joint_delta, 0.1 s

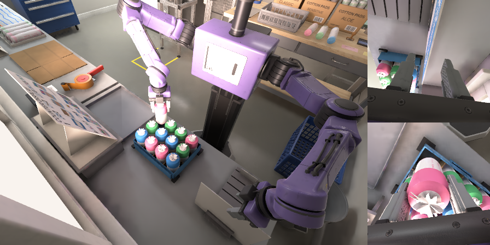R joints 130 43 49 126 -50 -78 49, 394 -152 181, -1 0 -100, -66 75 0, 60. L joints 105 47 77 60 -26 -111 -45, 609 329 271, -2 -33 -95, 100 -6 0, 45. Torso joints 775. Base. Camera 829 268 808, -53 -35 -77, -59 81 5

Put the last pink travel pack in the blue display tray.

R431484477494399564510495 L500501500502500501500500 B500500500
